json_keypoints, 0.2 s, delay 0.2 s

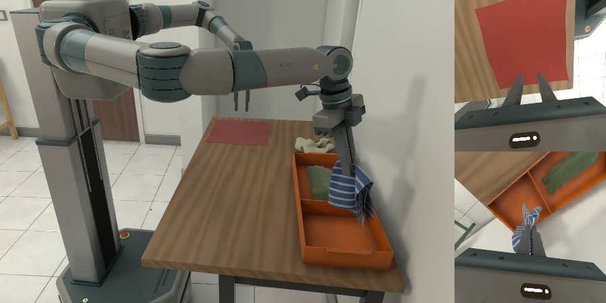R 821 -353 209, 29 0 -96, 64 74 19, 3. L 487 389 81, 0 -5 -100, -100 0 0, 36. Base. Camera 639 -1117 625, -13 88 -45, 99 14 -1
{"right": {"points": [786.7, -353.3, 324.0, 813.8, -361.7, 206.9, 828.7, -344.5, 211.4]}, "left": {"points": [487.5, 395.5, 201.2, 459.4, 389.5, 81.4, 515.6, 389.4, 81.4]}, "base": [0.0, 0.0, 0.000]}

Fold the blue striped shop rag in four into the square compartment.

{"right": {"points": [786.7, -353.0, 324.1, 814.6, -360.5, 207.2, 827.9, -345.3, 211.2]}, "left": {"points": [487.5, 395.5, 201.2, 459.4, 389.6, 81.3, 515.6, 389.5, 81.3]}, "base": [0.0, 0.2, 0.000]}
